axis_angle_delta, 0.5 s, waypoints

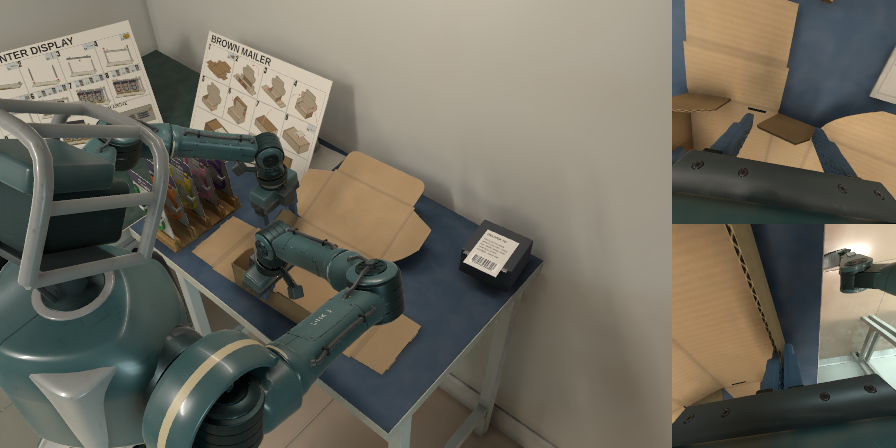R 411 97 45, 0 27 -96, -100 1 0, 3. L 575 197 72, 2 -1 -100, 100 0 2, 82. Base. Camera -162 -605 1158, 53 45 -72, 62 -79 -4

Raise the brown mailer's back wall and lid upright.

right position: -0.1 0.1 -0.7; rotation: -0.02 0.90 -0.43 0.5; gripper: 0.0
left position: -5.9 -0.1 1.7; rotation: 0.03 0.99 -0.12 1.0; gripper: 8.0
base: 0.0 0.0 0.0
